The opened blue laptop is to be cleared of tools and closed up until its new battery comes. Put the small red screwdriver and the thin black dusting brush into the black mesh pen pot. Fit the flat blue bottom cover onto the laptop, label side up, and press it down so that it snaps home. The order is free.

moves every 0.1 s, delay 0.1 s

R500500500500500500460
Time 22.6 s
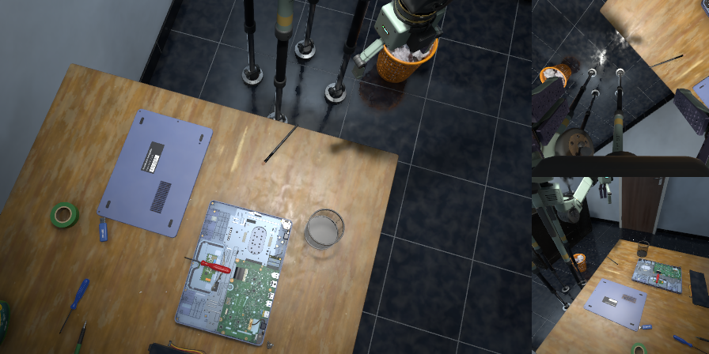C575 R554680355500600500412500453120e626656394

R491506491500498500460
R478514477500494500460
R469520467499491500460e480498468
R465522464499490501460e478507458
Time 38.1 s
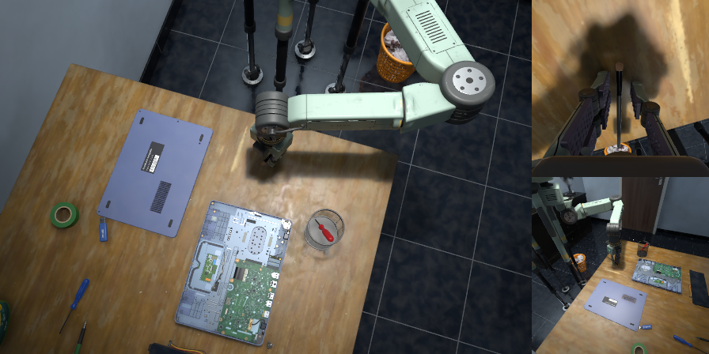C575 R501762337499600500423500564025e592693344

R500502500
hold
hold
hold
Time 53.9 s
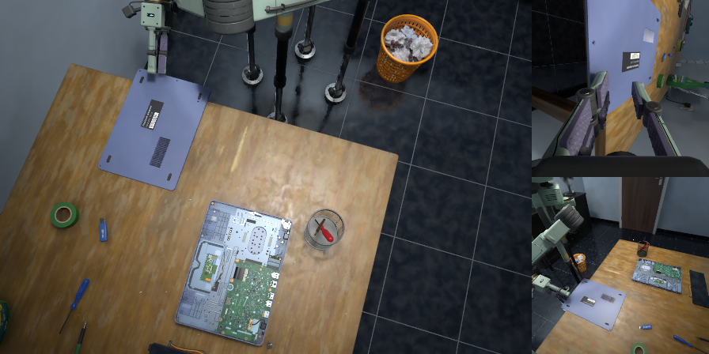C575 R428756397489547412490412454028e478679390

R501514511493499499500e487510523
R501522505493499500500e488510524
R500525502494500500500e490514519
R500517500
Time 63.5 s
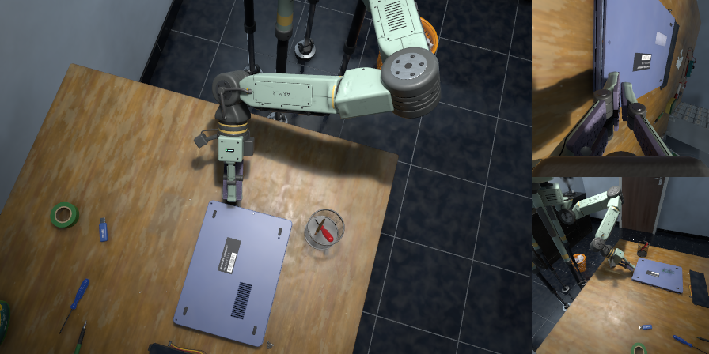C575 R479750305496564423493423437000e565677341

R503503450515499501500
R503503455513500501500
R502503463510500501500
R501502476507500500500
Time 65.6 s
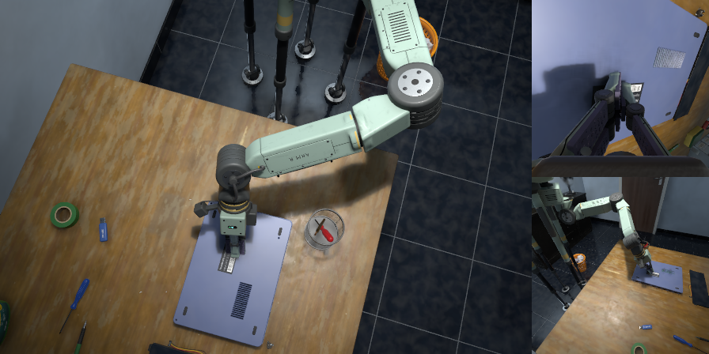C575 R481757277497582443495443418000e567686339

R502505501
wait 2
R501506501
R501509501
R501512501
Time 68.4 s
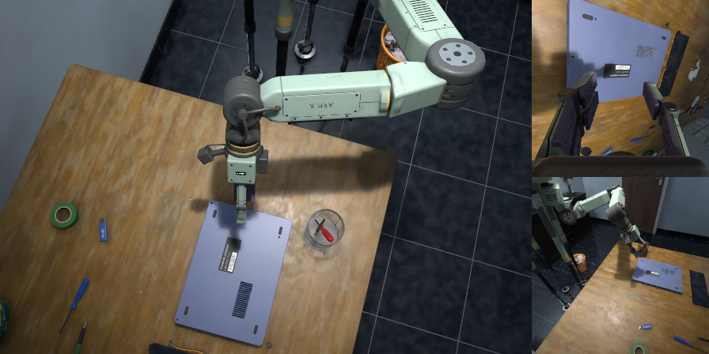C575 R487725297497583444494444418065e578674344

hold
R500500500
hold
hold
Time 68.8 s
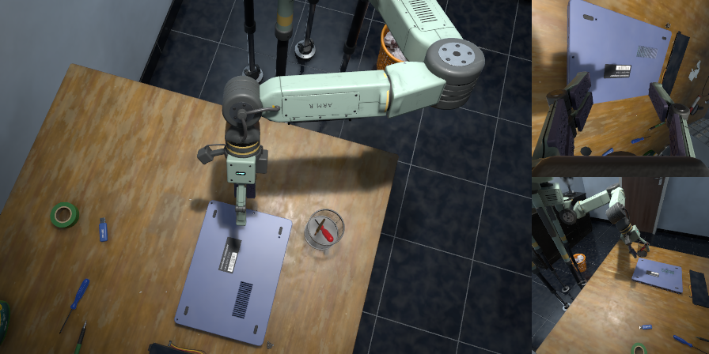C575 R487725297497583444495444417070e578674344

hold
hold
hold
hold
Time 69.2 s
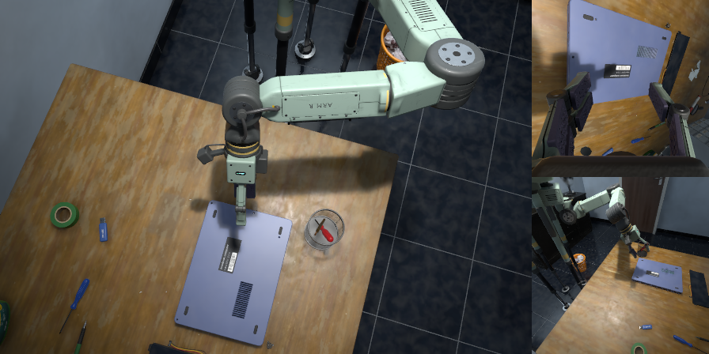C575 R487725297497583444495444417070e578674344

done
